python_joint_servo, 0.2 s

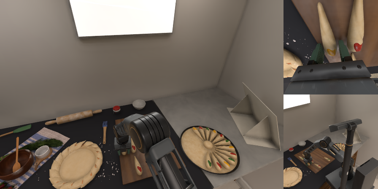R joints -27 47 91 0 42 23, 509 226 23, -1 0 -100, 6 -100 0, 44. Torso joints 590. Base. Camera 29 159 739, 84 -8 -54, -9 -100 0
arm.servo_j([-0.464, 0.827, 1.593, 0.005, 0.729, 0.396])
arm.gripper.move(0.044)
torso.move(0.590)
base.move(0.000, 0.000, 0.000)

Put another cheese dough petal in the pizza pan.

arm.servo_j([-0.467, 0.826, 1.594, -0.006, 0.728, 0.408])
arm.gripper.move(0.026)
